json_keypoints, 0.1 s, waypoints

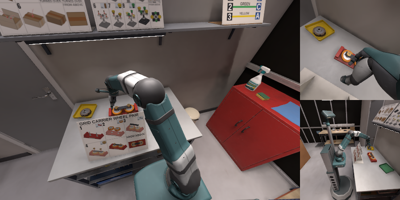R 589 277 237, -34 23 -91, 92 -10 -37, 27, tips 16 17 125, 15 76 125, 6 43 74. Base. Camera 19 150 792, 69 -20 -69, -28 -96 0
{"arm": {"points": [630.2, 249.4, 345.8, 566.9, 279.7, 245.5, 610.6, 275.1, 227.8], "thumb": [15.6, 17.2, 124.5], "index": [15.4, 75.8, 125.1], "middle": [6.1, 43.3, 74.0]}, "base": [0.0, 0.0, 0.000]}

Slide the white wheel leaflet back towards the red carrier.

{"arm": {"points": [577.1, 262.8, 398.9, 495.9, 279.2, 308.9, 536.0, 276.0, 284.4], "thumb": [15.7, 17.0, 124.5], "index": [15.4, 76.0, 125.8], "middle": [6.1, 43.3, 74.1]}, "base": [0.2, 0.0, 0.000]}
